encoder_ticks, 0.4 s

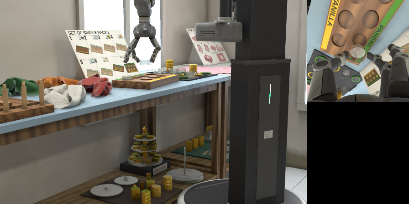R joints -42 31 -7 118 -3 37 -40, 443 276 122, 1 0 -100, 47 88 0, 49, tips 0 -38 176, 30 95 177, 0 35 178, -30 95 177. Torso joints 793. Base. Camera -1518 1248 277, 87 -45 -17, -46 -89 -1
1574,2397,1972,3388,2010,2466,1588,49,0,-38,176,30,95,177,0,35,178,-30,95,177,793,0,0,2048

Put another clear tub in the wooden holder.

1467,2422,1986,3381,2018,2446,1704,34,0,-29,174,30,95,177,0,19,174,-30,95,177,793,0,0,2048
